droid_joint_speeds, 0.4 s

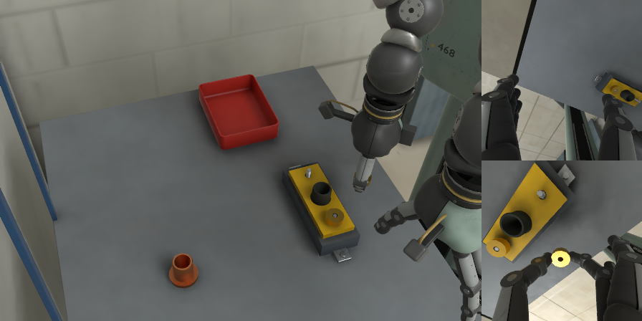R joints 137 10 -116 123 -50 30 -5, 383 -6 62, 1 0 -100, -88 -47 -1, 22, tips 0 -22 144, 23 78 145, 0 17 145, -23 78 145. L joints 144 27 -129 98 -75 44 -119, 523 200 183, 0 0 -100, 0 -100 0, 126, tips 0 76 145, 23 -74 147, 0 -74 147, -23 -74 147. Torso joints 603. Base. Camera 958 329 785, -44 -50 -74, -76 65 2

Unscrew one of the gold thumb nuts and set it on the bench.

[-0.20, -0.12, -0.02, 0.02, 0.01, -0.25, 0.33, 0.95, 0.000, -0.003, 0.000, 0.000, 0.000, 0.000, 0.000, 0.002, 0.000, 0.000, 0.000, 0.000, 0.00, 0.00, 0.00, 0.00, 0.00, 0.00, 0.00, 0.00, 0.000, 0.000, 0.000, 0.000, 0.000, 0.000, 0.000, 0.000, 0.000, 0.000, 0.000, 0.000, 0.000, 0.000, 0.000, 0.000]
